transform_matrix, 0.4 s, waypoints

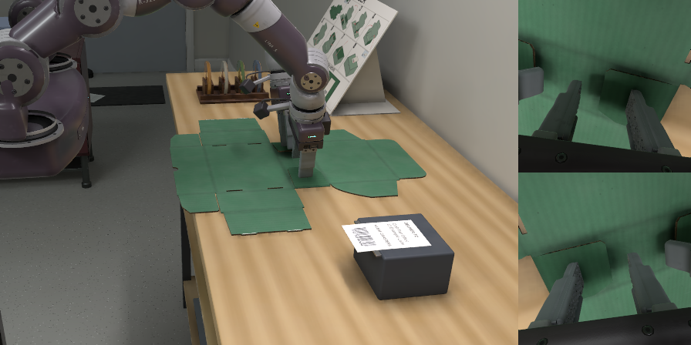R 575 -73 29, 6 30 -95, 0 96 30, 50. L 575 34 30, 8 -29 -95, 0 96 -29, 50. Base. Camera 245 -1215 571, 19 88 -43, 98 -19 3
right matrix: -0.998 0.001 0.064 0.575 0.020 0.955 0.295 -0.073 -0.061 0.296 -0.953 0.029; gripper: 0.050
left matrix: -0.997 -0.001 0.077 0.575 -0.024 0.958 -0.287 0.034 -0.074 -0.288 -0.955 0.030; gripper: 0.050
base: 0.000 0.000 0.000

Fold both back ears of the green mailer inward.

right matrix: -0.998 0.001 0.066 0.576 0.021 0.955 0.297 -0.081 -0.062 0.298 -0.953 0.065
left matrix: -0.997 -0.001 0.078 0.576 -0.023 0.957 -0.288 0.042 -0.075 -0.289 -0.954 0.065
